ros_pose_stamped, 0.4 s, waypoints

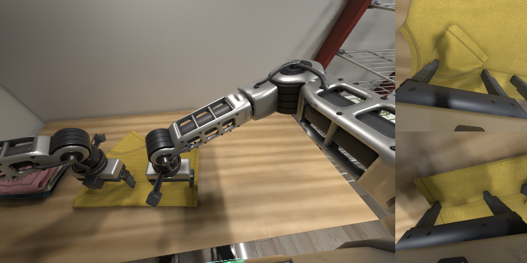R 298 50 837, 0 0 -100, 8 100 0, 100. L 318 238 837, 0 0 -100, -12 -99 0, 100. Base. Head -6 49. Camera 118 -8 1290, 66 -7 -75, -10 -99 0
right_pose: {position: {x: 0.2983, y: 0.0500, z: 0.8367}, orientation: {x: 0.041, y: 0.999, z: 0.001, w: 0.001}}
right_gripper: {position: 0.0997}
left_pose: {position: {x: 0.3181, y: 0.2383, z: 0.8373}, orientation: {x: 0.998, y: -0.059, z: 0.001, w: 0.000}}
left_gripper: {position: 0.0998}
base: {forward: 0.0000, left: 0.0000, turn_left: 0.000}
head: {pan: -0.101, tilt: 0.849}

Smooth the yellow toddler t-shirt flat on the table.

right_pose: {position: {x: 0.2963, y: 0.0491, z: 0.8531}, orientation: {x: 0.040, y: 0.999, z: 0.001, w: 0.032}}
left_pose: {position: {x: 0.3196, y: 0.2371, z: 0.8545}, orientation: {x: 0.998, y: -0.059, z: 0.001, w: 0.001}}
base: {forward: -0.0001, left: 0.0000, turn_left: 0.000}
head: {pan: -0.098, tilt: 0.849}
